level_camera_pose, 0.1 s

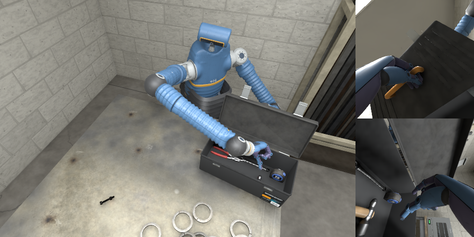R 416 908 564, 52 81 -28, 69 -21 69, 38, tips 15 3 143, 15 79 142, 6 35 80, -9 31 71. L 405 861 780, -51 11 -85, 5 99 10, 0, tips 15 -44 143, 23 -50 142, 5 -41 138, -11 -47 137. Camera 1086, -1 72 69, 100 1 0
R604727391552581472569479569038t500500500i500500500m500500500r500500500 L601715445449511415505599510000t500500500i500500500m500500500r500500500

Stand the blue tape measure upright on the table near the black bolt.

R615732390550582472574476563038t499500500 L602716445449511415506599509000t497472492i493528486m501505499r500501499
